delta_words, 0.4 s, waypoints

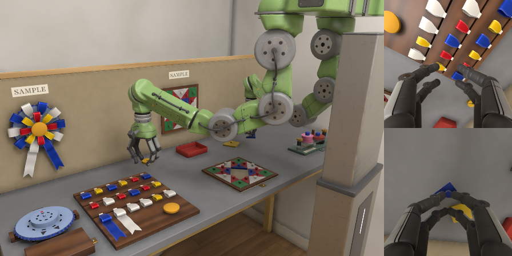R 296 514 1506, 0 100 1, -68 1 -73, 8, tips 18 -10 147, 18 13 147, -18 4 146, -18 -6 146. L -173 466 1050, 0 100 0, -92 0 39, 33, tips 18 24 146, 18 -24 146, -18 -24 147, -18 24 146. Base. Camera 1452, 0 31 95, 100 0 0

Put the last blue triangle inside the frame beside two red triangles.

R left 86 down 5 near 126 cw 19 close 8t500512495i500481492m500485492r500514493 L right 0t500500501i500500500m500500500r500499500 B500500500
